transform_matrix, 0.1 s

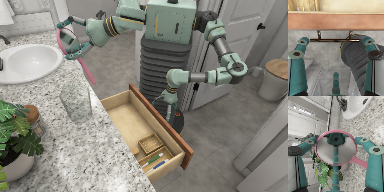R 619 -297 1242, 13 -90 -41, 5 42 -91, 108, tips 0 -63 147, 55 30 147, -53 29 147. L 423 68 789, 10 -10 -99, -26 -96 7, 142, tips 0 82 147, 71 -41 147, -71 -41 147. Camera 1124 70 1516, -73 -14 -67, -22 97 4
right matrix: -0.990 0.047 0.130 0.619 -0.098 0.422 -0.901 -0.297 -0.097 -0.905 -0.413 1.242; gripper: 0.108; thumb: 0.000 -0.063 0.147; index: 0.055 0.030 0.147; middle: -0.053 0.029 0.147
left matrix: 0.962 -0.256 0.097 0.423 -0.246 -0.964 -0.100 0.068 0.119 0.072 -0.990 0.789; gripper: 0.142; thumb: 0.000 0.082 0.147; index: 0.071 -0.041 0.147; middle: -0.071 -0.041 0.147

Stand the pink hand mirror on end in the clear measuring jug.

right matrix: -0.977 -0.022 0.214 0.658 -0.213 0.263 -0.941 -0.326 -0.035 -0.965 -0.261 1.243; gripper: 0.093; thumb: 0.000 -0.048 0.148; index: 0.028 0.017 0.146; middle: -0.028 0.018 0.145
left matrix: 0.962 -0.255 0.100 0.424 -0.245 -0.964 -0.100 0.068 0.122 0.072 -0.990 0.787
